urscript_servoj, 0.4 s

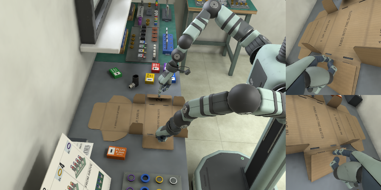R joints 122 35 43 109 40 -1 -47, 488 -170 51, -23 -12 -97, 86 45 -25, 0, tips 27 65 79, 34 99 98, 5 34 54, -8 32 50. L joints 125 26 27 108 21 0 -43, 494 167 24, -20 9 -98, -86 47 22, 0, tips 27 -65 79, 25 -94 100, 4 -34 54, -8 -32 50. Torso joints 653. Base. Camera 585 908 936, 2 -76 -66, -100 -6 3
servoj([2.1285, 0.6033, 0.7545, 1.8957, 0.6917, -0.0240, -0.8184]) # right
rq_move(255) # right
set_thumb([0.027, 0.065, 0.079]) # right
set_index([0.034, 0.099, 0.098]) # right
set_middle([0.005, 0.034, 0.054]) # right
set_ring([-0.008, 0.032, 0.050]) # right
servoj([2.1796, 0.4488, 0.4686, 1.8862, 0.3593, -0.0011, -0.7487]) # left
rq_move(255) # left
set_thumb([0.027, -0.065, 0.079]) # left
set_index([0.025, -0.094, 0.100]) # left
set_middle([0.004, -0.034, 0.054]) # left
set_ring([-0.008, -0.032, 0.050]) # left
set_torso([0.653])
set_base([0.000, 0.000, 0.0000])

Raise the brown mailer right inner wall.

servoj([2.0592, 0.5554, 0.7516, 1.8681, 0.6572, 0.0209, -0.8024]) # right
set_index([0.028, 0.096, 0.100]) # right
set_ring([-0.008, 0.032, 0.049]) # right
servoj([2.1590, 0.4244, 0.4663, 1.8622, 0.3779, -0.0288, -0.7409]) # left
set_index([0.024, -0.092, 0.101]) # left
set_ring([-0.008, -0.031, 0.050]) # left
set_base([0.000, 0.000, -0.0003])
